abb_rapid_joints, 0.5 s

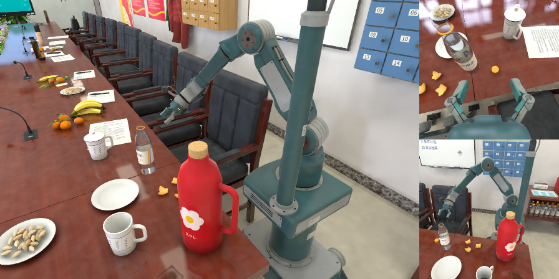R joints -19 31 105 77 45 60, 516 321 188, 13 77 -62, 99 -17 0, 70. Base. Camera -476 666 694, 74 -43 -51, -51 -86 -2
MoveAbsJ [-19.3,30.7,104.8,76.9,44.9,60.4], vmax, fine, tool0;
g_MoveTo 69.8;
Set_base [0.0,0.0,0.0];

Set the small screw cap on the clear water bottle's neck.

MoveAbsJ [-22.7,45.2,96.9,83.2,41.0,52.1], vmax, fine, tool0;
Set_base [-0.2,0.0,0.0];
